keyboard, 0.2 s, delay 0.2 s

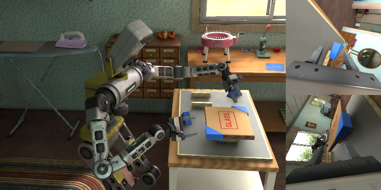R 217 855 1377, 87 15 48, 10 88 -46, 66. L 506 859 1673, 24 55 -80, 12 -83 -54, 65. Base. Camera 975, -1 44 90, 100 3 0

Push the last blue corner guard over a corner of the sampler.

R> a3 r3 w23 k5 q6 l4 L> r4 w23 i4 q2 j1
